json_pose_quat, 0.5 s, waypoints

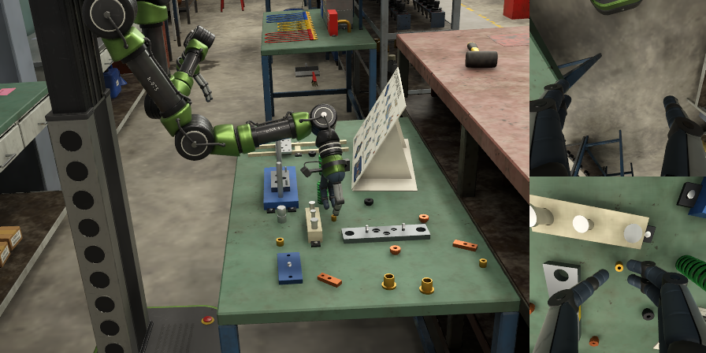R 601 -222 45, -1 0 -100, -27 96 0, 25, tips 0 -21 145, 12 21 146, -12 21 146. L 118 545 147, -1 5 -100, -95 30 2, 126, tips 0 75 145, 12 -74 147, -12 -74 147. Base. Camera 507 -1707 822, -5 91 -41, 100 3 -6
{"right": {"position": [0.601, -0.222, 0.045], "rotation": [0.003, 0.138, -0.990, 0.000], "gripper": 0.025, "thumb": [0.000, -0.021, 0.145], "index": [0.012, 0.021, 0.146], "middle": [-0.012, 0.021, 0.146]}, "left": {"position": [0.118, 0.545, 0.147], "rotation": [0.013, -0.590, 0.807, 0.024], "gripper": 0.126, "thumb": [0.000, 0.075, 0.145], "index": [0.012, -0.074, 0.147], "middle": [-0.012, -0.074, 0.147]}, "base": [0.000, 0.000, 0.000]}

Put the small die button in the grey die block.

{"right": {"position": [0.602, -0.221, 0.022], "gripper": 0.024, "thumb": [0.000, -0.021, 0.146], "index": [0.012, 0.020, 0.147], "middle": [-0.012, 0.020, 0.147]}}
